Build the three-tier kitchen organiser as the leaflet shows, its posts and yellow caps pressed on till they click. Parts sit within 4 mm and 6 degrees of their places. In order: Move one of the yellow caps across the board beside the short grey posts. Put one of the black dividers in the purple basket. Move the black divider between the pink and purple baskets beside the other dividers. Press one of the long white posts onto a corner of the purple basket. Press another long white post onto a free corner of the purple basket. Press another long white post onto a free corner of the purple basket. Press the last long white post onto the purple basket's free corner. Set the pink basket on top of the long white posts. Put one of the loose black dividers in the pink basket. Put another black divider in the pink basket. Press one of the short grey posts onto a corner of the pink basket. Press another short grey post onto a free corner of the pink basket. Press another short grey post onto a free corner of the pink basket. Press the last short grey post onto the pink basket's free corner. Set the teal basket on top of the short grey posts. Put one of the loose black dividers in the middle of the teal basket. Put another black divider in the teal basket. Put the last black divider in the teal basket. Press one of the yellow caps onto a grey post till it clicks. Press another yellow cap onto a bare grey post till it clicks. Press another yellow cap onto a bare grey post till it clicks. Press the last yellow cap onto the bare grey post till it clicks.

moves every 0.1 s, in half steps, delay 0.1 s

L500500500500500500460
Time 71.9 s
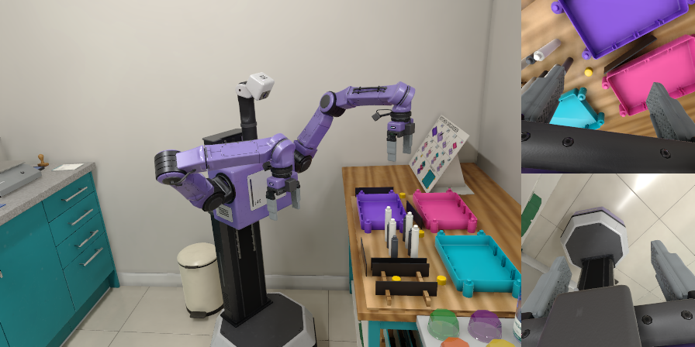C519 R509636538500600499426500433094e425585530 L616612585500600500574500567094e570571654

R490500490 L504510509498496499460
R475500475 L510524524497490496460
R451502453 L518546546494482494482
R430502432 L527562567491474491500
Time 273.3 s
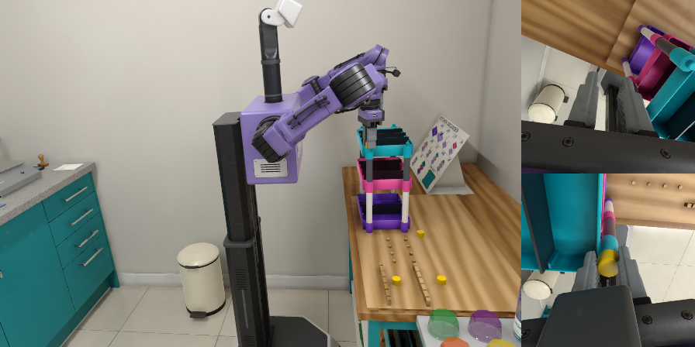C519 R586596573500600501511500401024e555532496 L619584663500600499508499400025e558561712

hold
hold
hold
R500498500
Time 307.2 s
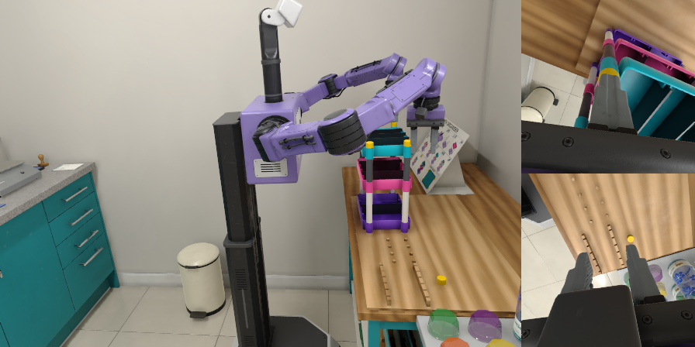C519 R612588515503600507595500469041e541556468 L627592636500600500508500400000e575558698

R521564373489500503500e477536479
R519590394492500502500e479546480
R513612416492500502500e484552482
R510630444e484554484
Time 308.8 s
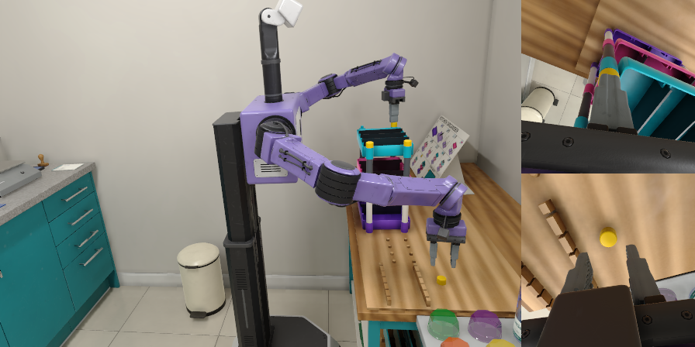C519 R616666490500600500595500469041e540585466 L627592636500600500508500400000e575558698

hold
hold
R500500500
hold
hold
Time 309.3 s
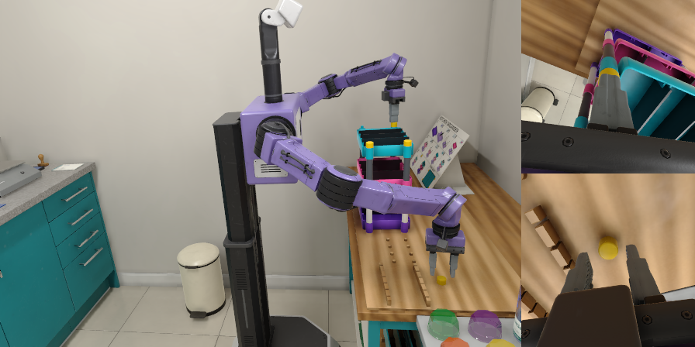C519 R616670490500600500595500469041e540587467 L627592636500600500508500400000e575558698

L499510502
L499516502
L499524502
L499530502
L501532503
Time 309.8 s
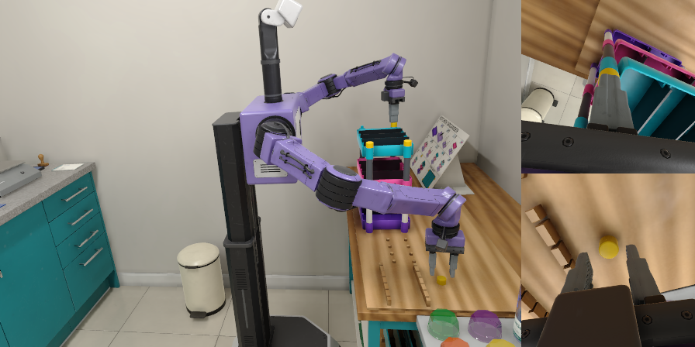C519 R616670489501600500595500469041e540587467 L627592636501600500508500400000e575559699

L502528501
L502518501
L500510500
L502506501
L499502502
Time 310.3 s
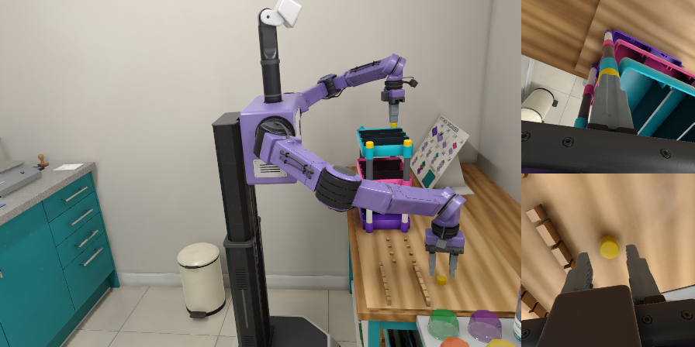C519 R616670490500600500595500469041e540587467 L627592636501600500508500400000e575558699

hold
hold
hold
R501514503
R502530505
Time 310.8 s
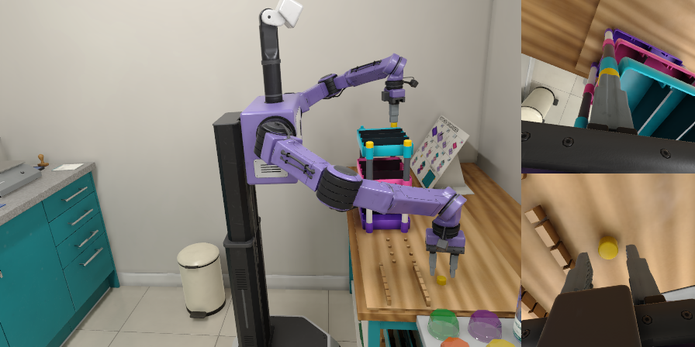C519 R616670490500600500595500469041e540587467 L627592636500600500508500400000e575558699

R502540505
R501540503
R500526500
R500514500
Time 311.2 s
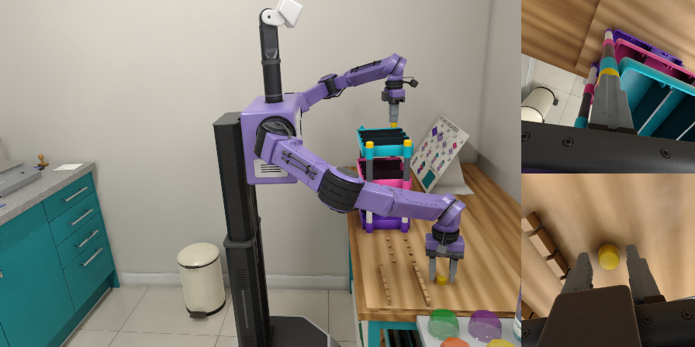C519 R616676490500600500595500469041e542589468 L627592636500600500508500400000e575558699

hold
R499502502498500499460
hold
R500500500
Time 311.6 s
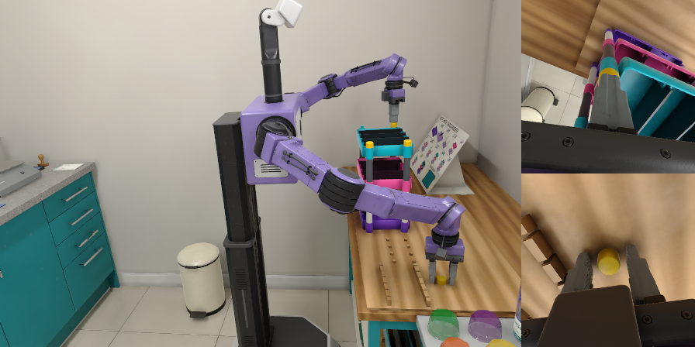C519 R616677490500600500595500469041e542589468 L627592636500600500508500400000e575558699

hold
hold
hold
R500480500 L499482506500500500540
R499460502 L496464516
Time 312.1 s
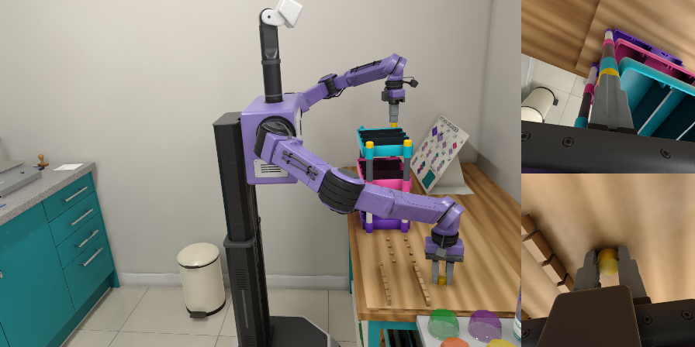C519 R616676490501600500595499469024e542589468 L627592636500600500508500400009e575558699

R500448500 L485454553
R499450502e493484492 L469460590
R499466502e496494495 L459470621
L457478629
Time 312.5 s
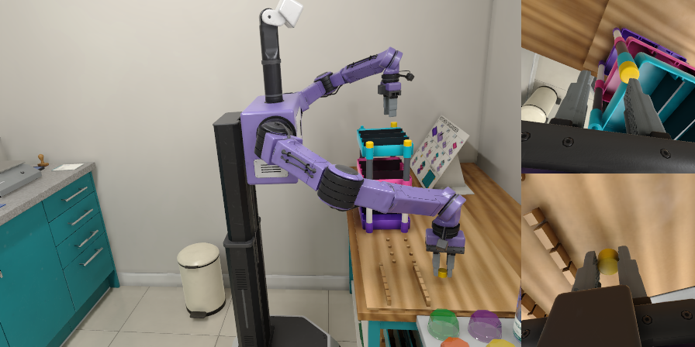C519 R616669490501600500595499469024e540586467 L623585647501600500509500400040e567557705

L466488609
L477496576
L487500541
hold
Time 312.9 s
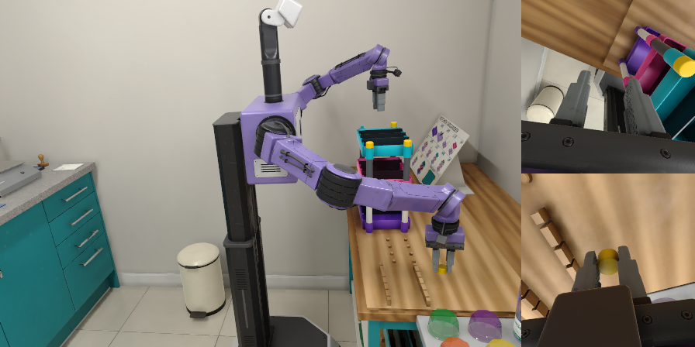C519 R616668491501600500595499469024e540586466 L619583663501600499508499400040e558560712

hold
hold
hold
B500500504
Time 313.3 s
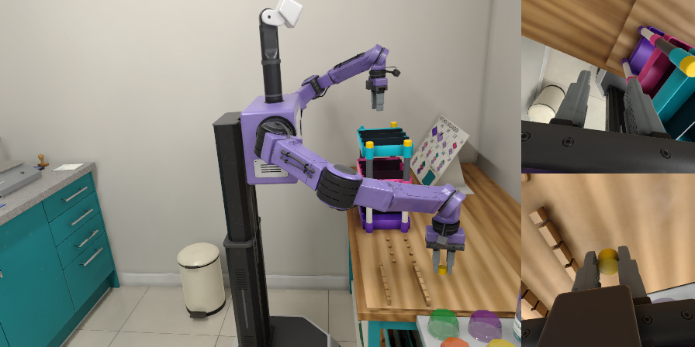C519 R616668490501600500595499469024e540586466 L618583663500600500508500400040e558560712

B500500516
B500500534
R501500503 L500502504 B500500553
R502498505499498502500 L498502508 B500500565
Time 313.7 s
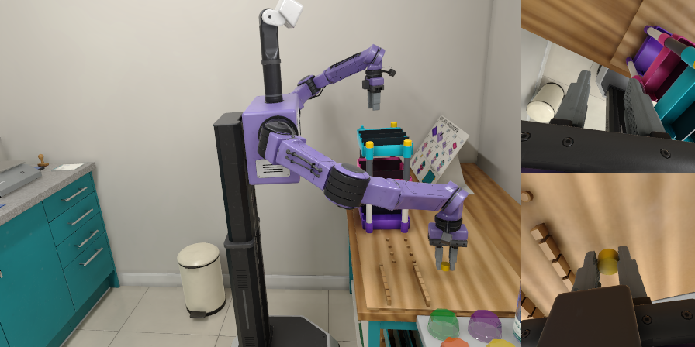C519 R624668499501600500597499477024e549586470 L613583672500600500516500401040e548560717

B500500572
B500500573
R500500500500500500500 B500500569
B500500559
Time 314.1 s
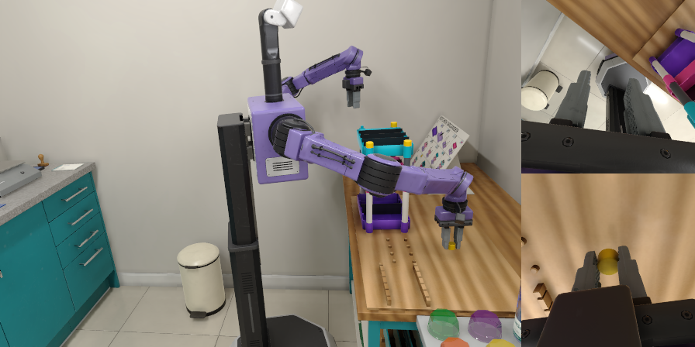C519 R640668528500600499600500497024e573586484 L594584694500600500535500406040e522560725

B500500544
R499500497 B500500526
L502500496
R499502493 L505500496
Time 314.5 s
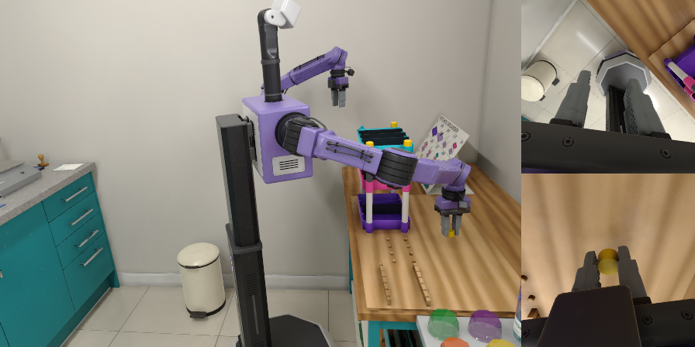C519 R644668541500600499600500506024e582586491 L584584703501600500543500410040e510560726

hold
hold
hold
R499498502
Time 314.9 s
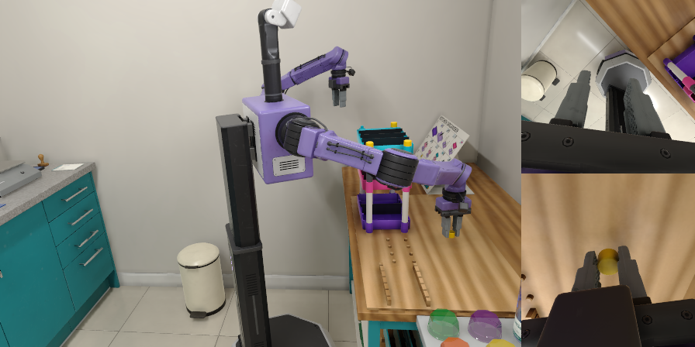C519 R644668539500600500600500505024e581586490 L585584702500600500543500410040e511560726

hold
hold
hold
hold
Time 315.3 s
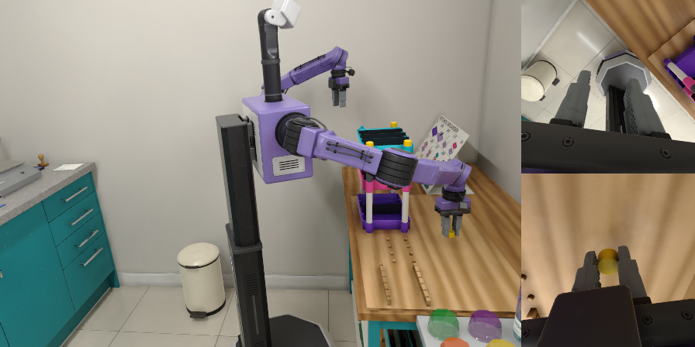C519 R644668539500600500600500505024e581586490 L585584702500600500543500410040e511560726

hold
R500474500
R500446500
R500408500
R499382502e492462482
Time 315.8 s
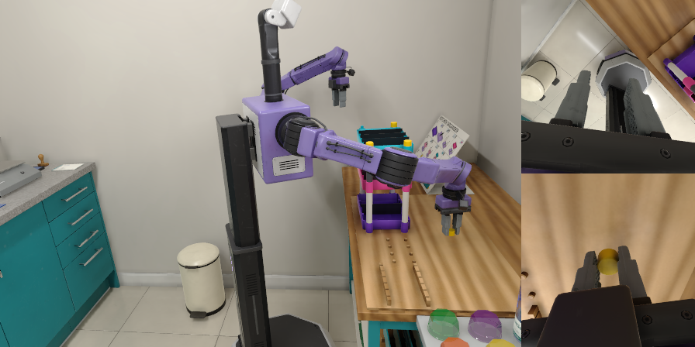C519 R644663539501600500600499505024e581583489 L585584702500600500543500410040e511560726

R499364502
R500358500
R500356500
R500356500
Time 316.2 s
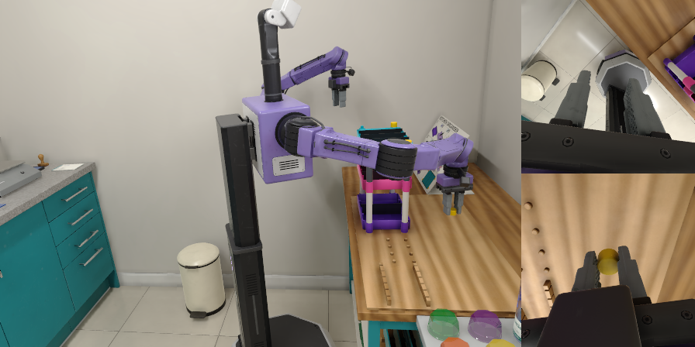C519 R644642539501600500600499505024e579576486 L585584702500600500543500410040e511560726

R499354502e500452500
R499354502e501456503
R497356505
R495356513
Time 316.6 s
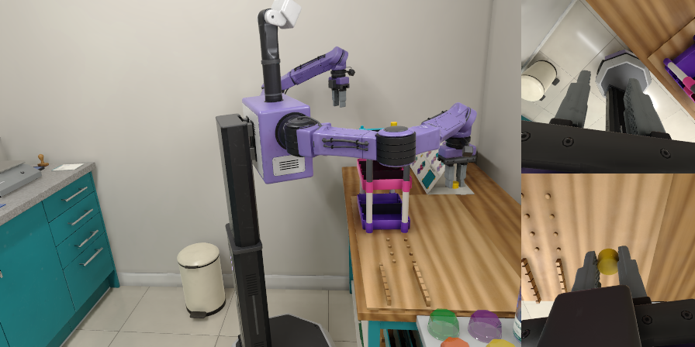C519 R644618539501600500600499505024e579568486 L585584702500600500543500410040e511560726

R487364529
R478372549
R464392574e517446536
R456414594
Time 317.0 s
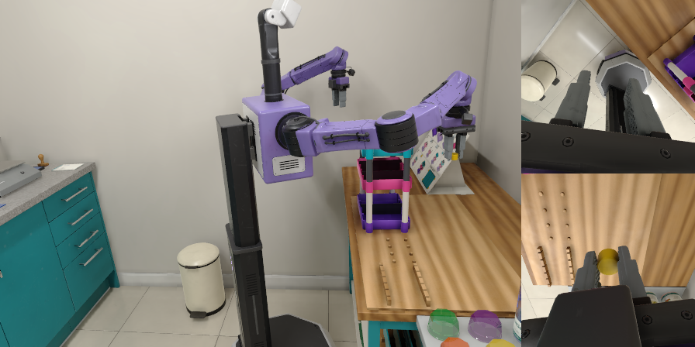C519 R642596544501600500600499505024e581558490 L585584702500600500543500410040e511560726

R446442612
R441464621
R438484628e526470557
R437494629e527476563
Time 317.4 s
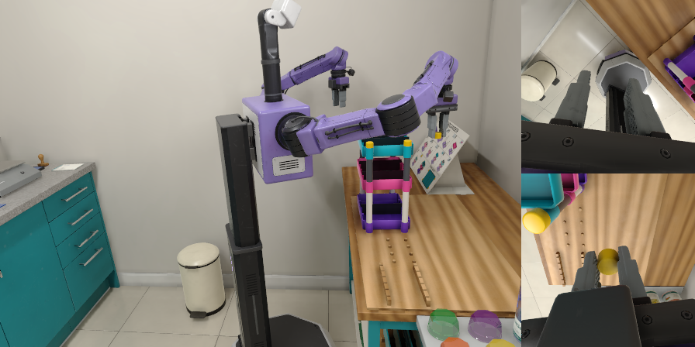C519 R633587562501600499600500505024e585551498 L585584702500600500543500410040e511560726

R438498630e528480570
R438500630e525476575
R438498630e523476583
R438498630e520476588
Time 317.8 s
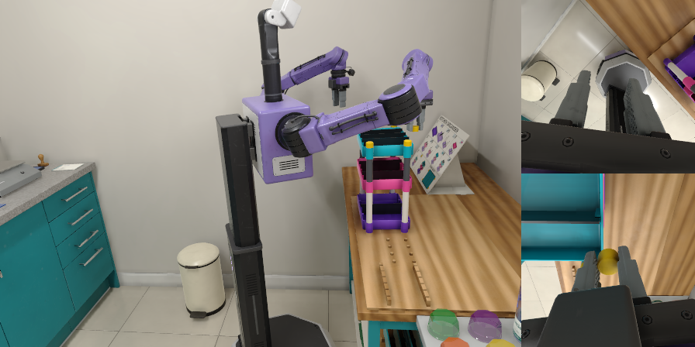C519 R623586583500600499600500505024e589547511 L585584702500600500543500410040e511560726

R439498629e517478595
R437498629e512478600
R438500628e507480604
R437498629e500482609
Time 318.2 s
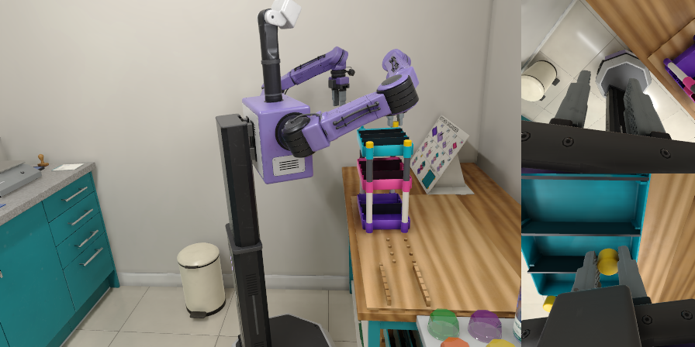C519 R613586605500600499600500505024e592543527 L585584702500600500543500410040e511560726

R438498630e494486613
R438498630e486488618
R441498625e481492615
R446502616e476496607
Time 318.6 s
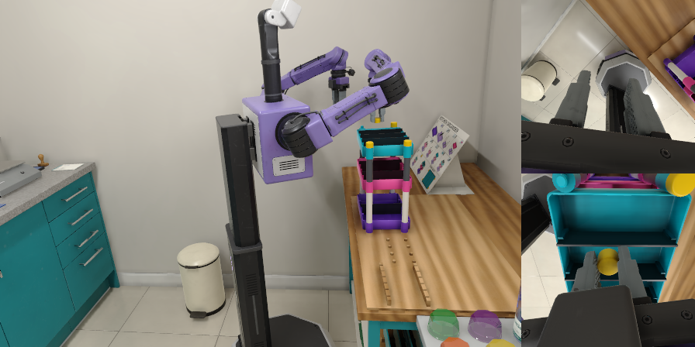C519 R603586626500600499600500505024e590540546 L585584702500600500543500410040e511560726

R459510589e479504580
R473520558
R488520526
R498512508
